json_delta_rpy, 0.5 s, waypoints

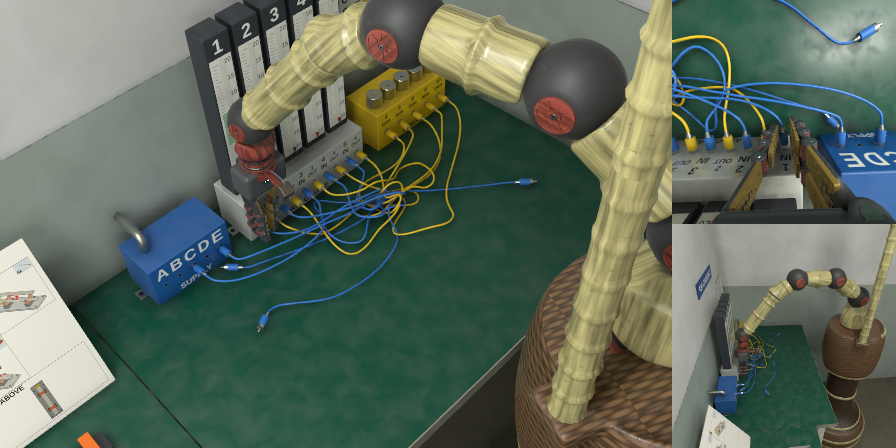R 639 412 58, 5 2 -100, -38 92 0, 18. Base. Camera -396 584 1186, 64 -20 -74, -36 -93 -6

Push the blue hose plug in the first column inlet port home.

{"arm": {"position": {"x": 2.3, "y": 0.4, "z": -1.1}, "rotation": {"roll": 0.1, "pitch": -0.4, "yaw": 0.0}}}
